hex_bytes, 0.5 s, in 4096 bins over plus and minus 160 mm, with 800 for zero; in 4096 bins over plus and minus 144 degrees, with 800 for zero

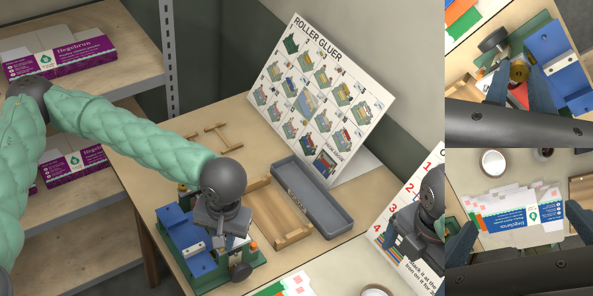R 335 800 476, 0 100 0, 49 0 -87, 110. L 12 963 633, 0 100 1, -95 0 32, 22. Base. Camera 1103, 1 73 69, 100 -1 0

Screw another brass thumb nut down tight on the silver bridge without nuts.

8008008008008008000007F57FD8007FF802B54FEF800800800
